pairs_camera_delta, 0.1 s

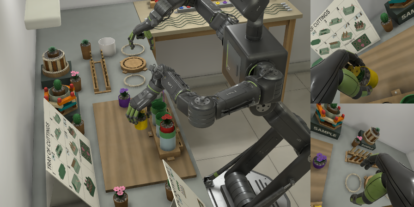R -62 -266 2138, 4 81 59, -97 -10 21, 76, tips 15 1 124, 24 92 125, 6 92 125, -10 40 66, -22 39 59. L -63 56 1877, 2 81 59, 94 -22 26, 49, tips 15 -14 124, 21 -77 126, 4 -79 126, -12 -72 122, -27 -74 109. Base. Camera 1301, -4 -81 -59

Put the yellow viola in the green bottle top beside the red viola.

R: position x=+0 y=+0 z=+0 grip=-1 thumb thumb_x=+0 thumb_y=+0 thumb_z=+0 middle middle_x=+0 middle_y=+0 middle_z=+0 ring ring_x=+0 ring_y=+0 ring_z=-1 little little_x=+0 little_y=+0 little_z=+0 | L: position x=+20 y=-34 z=-19 rotation rx=+0.0 ry=+0.2 rz=-0.1 grip=-15 thumb thumb_x=+0 thumb_y=-9 thumb_z=-1 index index_x=+0 index_y=+5 index_z=-1 middle middle_x=+0 middle_y=+4 middle_z=-1 ring ring_x=+0 ring_y=+0 ring_z=+0 little little_x=+0 little_y=+0 little_z=+0 | base forward=+0 left=+0 turn_left=+0.0
